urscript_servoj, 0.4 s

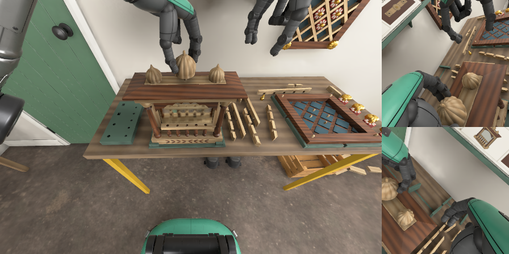R joints 101 53 -47 111 -92 95 -142, 486 -151 328, -6 12 -99, 93 37 -1, 54, tips 15 12 124, 24 81 125, 7 82 125, -10 40 66, -21 39 59. L joints 93 33 -48 112 76 -91 33, 482 16 291, -1 -11 -99, -77 63 -7, 45, tips 15 -15 124, 24 -75 126, 7 -75 126, -10 -43 56, -22 -42 51. Torso joints 168. Base. Head 0 38. Camera 181 0 423, 63 0 -78, 0 -100 0
servoj([1.7589, 0.9239, -0.8259, 1.9428, -1.6125, 1.6594, -2.4866]) # right
rq_move(110) # right
set_thumb([0.015, 0.012, 0.124]) # right
set_index([0.024, 0.081, 0.125]) # right
set_middle([0.007, 0.082, 0.125]) # right
set_ring([-0.010, 0.040, 0.066]) # right
set_little([-0.021, 0.039, 0.059]) # right
servoj([1.6291, 0.5786, -0.8312, 1.9567, 1.3277, -1.5853, 0.5846]) # left
rq_move(135) # left
set_thumb([0.015, -0.015, 0.124]) # left
set_index([0.024, -0.075, 0.126]) # left
set_middle([0.007, -0.075, 0.126]) # left
set_ring([-0.010, -0.043, 0.056]) # left
set_little([-0.022, -0.042, 0.051]) # left
set_torso([0.168])
set_base([0.000, 0.000, 0.0000])
set_head([0.0002, 0.6682])

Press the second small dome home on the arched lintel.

set_index([0.023, 0.081, 0.125]) # right
servoj([1.6131, 0.5825, -0.8367, 1.9641, 1.3217, -1.5774, 0.5861]) # left
rq_move(175) # left
set_thumb([0.017, -0.032, 0.122]) # left
set_index([0.022, -0.065, 0.124]) # left
set_middle([0.006, -0.069, 0.125]) # left
set_ring([-0.010, -0.043, 0.055]) # left
set_head([0.0032, 0.6669])
